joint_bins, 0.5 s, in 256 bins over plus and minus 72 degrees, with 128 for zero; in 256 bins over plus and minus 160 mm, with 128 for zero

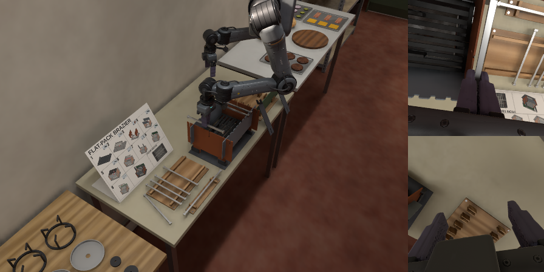R joints -24 6 -16 120 -6 -96 3, 275 -161 233, 0 0 -100, 34 -94 0, 94. L joints -26 -4 17 121 -40 -91 -7, 274 303 229, 5 9 -99, 50 86 11, 7. Torso joints 772. Base. Camera 196 1592 1389, 5 -72 -69, -100 -6 0

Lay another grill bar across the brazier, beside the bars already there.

128 128 128 128 128 128 128 255 108 145 93 139 131 131 164 0 128 128 128 128
